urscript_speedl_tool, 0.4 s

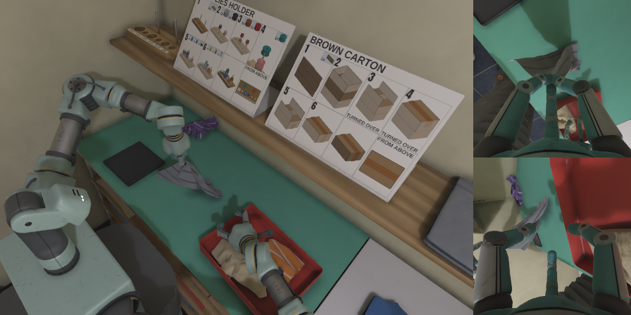R 44 924 580, -28 54 79, -38 70 -61, 59, tips 0 -38 147, 32 19 147, -32 18 147. L -155 811 773, 3 98 22, 65 -19 74, 0, tips 0 6 148, 5 -3 148, -8 -6 148. Base. Camera 1043, 4 71 70, 100 -6 0

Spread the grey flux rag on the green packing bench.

speedl(in_tool([0.001, 0.000, -0.001, 0.00, 0.00, 0.00]), a=5) # right
rq_move(149) # right
set_thumb([0.000, 0.000, 0.000]) # right
set_index([0.000, 0.000, 0.000]) # right
set_middle([0.000, 0.000, 0.000]) # right
speedl(in_tool([-0.026, 0.008, -0.028, -0.02, 0.15, -0.37]), a=5) # left
rq_move(180) # left
set_thumb([0.000, 0.000, 0.000]) # left
set_index([0.000, 0.000, 0.000]) # left
set_middle([0.000, 0.000, 0.000]) # left
set_base([0.000, 0.000, 0.000])
